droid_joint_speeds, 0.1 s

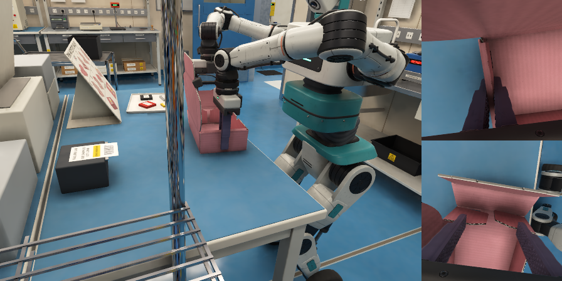R joints 109 37 -104 106 -74 78 -20, 437 -117 79, 1 12 -99, -100 7 0, 85. L joints 110 25 -116 98 -74 73 -119, 459 112 30, 1 3 -100, -8 -100 -3, 8. Torso joints 308. Base. Camera 746 837 431, -28 -85 -45, -95 30 3

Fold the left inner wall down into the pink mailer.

[0.00, 0.00, 0.00, 0.00, 0.00, 0.00, 0.00, 0.32, -0.10, 0.09, -0.03, 0.05, -0.09, -0.16, 0.04, 0.96, -0.001, 0.000, 0.000, 0.00]
